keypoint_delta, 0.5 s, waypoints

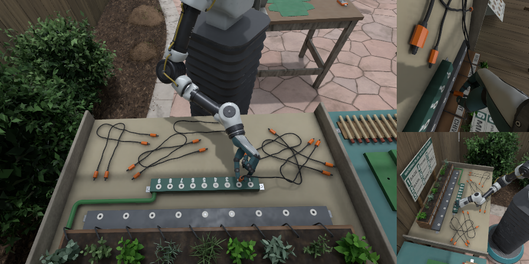R 121 672 268, -33 44 -83, 93 0 -36, 2, tips 15 34 124, 16 59 125, 6 45 63, -10 43 56, -22 42 51. Base. Camera 758, -4 83 56, 100 4 0

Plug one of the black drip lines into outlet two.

R500511500505498497496498501t502506499i501494498m500500501r500500501l501499501 B500500500
